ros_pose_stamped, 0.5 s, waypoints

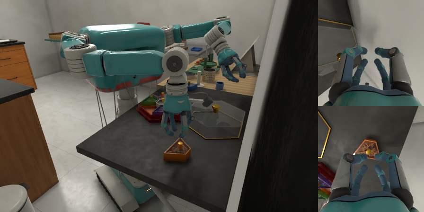R 619 -178 98, 8 1 -100, -30 -95 -4, 28, tips 0 -21 123, 20 0 123, 0 20 123, -21 0 123. L 596 181 189, 74 -14 -66, 39 89 25, 28, tips 0 21 123, 20 0 123, 0 -21 123, -20 0 123. Base. Camera 963 -538 431, -69 57 -45, 64 77 0
right_pose: {position: {x: 0.6186, y: -0.1784, z: 0.0976}, orientation: {x: -0.987, y: 0.153, z: -0.040, w: 0.013}}
right_gripper: {position: 0.0276}
right_thumb: {thumb_x: 0.0000, thumb_y: -0.0207, thumb_z: 0.1229}
right_index: {index_x: 0.0205, index_y: 0.0000, index_z: 0.1234}
right_middle: {middle_x: 0.0000, middle_y: 0.0203, middle_z: 0.1229}
right_ring: {ring_x: -0.0207, ring_y: 0.0000, ring_z: 0.1230}
left_pose: {position: {x: 0.5963, y: 0.1808, z: 0.1895}, orientation: {x: 0.236, y: 0.879, z: 0.032, w: 0.412}}
left_gripper: {position: 0.0279}
left_thumb: {thumb_x: 0.0000, thumb_y: 0.0207, thumb_z: 0.1227}
left_index: {index_x: 0.0204, index_y: 0.0000, index_z: 0.1227}
left_middle: {middle_x: 0.0000, middle_y: -0.0206, middle_z: 0.1229}
left_ring: {ring_x: -0.0205, ring_y: 0.0000, ring_z: 0.1231}
base: {forward: 0.0000, left: 0.0000, turn_left: 0.000}

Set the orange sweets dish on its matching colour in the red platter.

right_pose: {position: {x: 0.6211, y: -0.1710, z: 0.0566}, orientation: {x: -0.988, y: 0.156, z: 0.004, w: 0.005}}
right_gripper: {position: 0.0281}
right_thumb: {thumb_x: 0.0000, thumb_y: -0.0212, thumb_z: 0.1228}
right_index: {index_x: 0.0204, index_y: 0.0000, index_z: 0.1234}
right_middle: {middle_x: 0.0000, middle_y: 0.0204, middle_z: 0.1229}
right_ring: {ring_x: -0.0207, ring_y: 0.0000, ring_z: 0.1229}
left_pose: {position: {x: 0.5960, y: 0.1807, z: 0.1897}, orientation: {x: 0.236, y: 0.879, z: 0.032, w: 0.412}}
left_gripper: {position: 0.0280}
left_index: {index_x: 0.0199, index_y: 0.0000, index_z: 0.1226}
left_ring: {ring_x: -0.0211, ring_y: 0.0000, ring_z: 0.1231}
base: {forward: 0.0001, left: 0.0000, turn_left: 0.000}
